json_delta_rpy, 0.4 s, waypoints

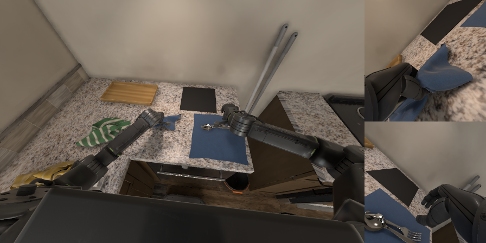R 536 -167 1051, 34 0 -94, 94 0 34, 25, tips 12 21 105, 18 58 105, 3 58 105, -11 59 102, -23 60 92. L 533 173 931, 0 3 -100, -100 -1 0, 0, tips 13 -37 103, 16 -48 105, 3 -46 104, -10 -46 101, -24 -51 92. Base. Head 6 54. Camera 125 5 1541, 58 6 -81, 10 -100 0

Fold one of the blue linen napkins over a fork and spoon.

{"right": {"position": {"x": -0.2, "y": 0.9, "z": 0.7}, "thumb": {"thumb_x": 0.1, "thumb_y": 0.4, "thumb_z": 0.0}, "index": {"index_x": 0.0, "index_y": -0.4, "index_z": 0.0}, "middle": {"middle_x": 0.0, "middle_y": 0.1, "middle_z": 0.0}, "ring": {"ring_x": 0.0, "ring_y": 0.1, "ring_z": 0.0}, "little": {"little_x": 0.1, "little_y": -0.6, "little_z": 0.0}}, "left": {"position": {"x": -0.4, "y": 0.7, "z": -1.2}, "rotation": {"roll": -1.2, "pitch": -0.1, "yaw": -0.2}, "thumb": {"thumb_x": 2.7, "thumb_y": -19.0, "thumb_z": -10.0}, "index": {"index_x": 0.4, "index_y": 14.3, "index_z": -5.8}, "middle": {"middle_x": 0.0, "middle_y": 5.0, "middle_z": -2.0}, "ring": {"ring_x": 0.0, "ring_y": 0.9, "ring_z": -0.4}, "little": {"little_x": 1.4, "little_y": 3.5, "little_z": -1.1}}, "base": {"forward": 0.3, "left": 0.1, "turn_left": 0.0}}
